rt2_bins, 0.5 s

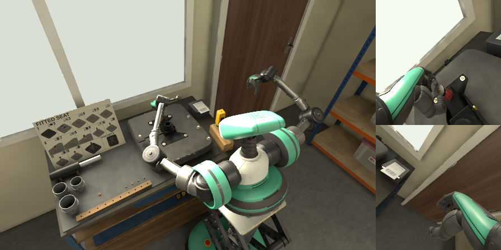R 497 -418 1051, 2 -14 -99, 99 -13 4, 55, tips 15 12 125, 21 82 126, 4 82 126, -13 83 122, -28 85 109. L 723 119 922, 4 0 -100, -99 15 -4, 16, tips 17 -25 107, 17 -67 108, 7 -45 63, -10 -42 56, -22 -42 51. Base. Camera -296 558 1914, 60 -38 -71, -52 -85 2

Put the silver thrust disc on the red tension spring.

0 128 128 128 128 128 128 107 128 128 128 128 128 128 128 128 128 128 128 128 128 128 128 128 128 119 128 128 128 253 128 128 128 128 128 128 128 128 128 128 128 128 128 128 128 128 128 128
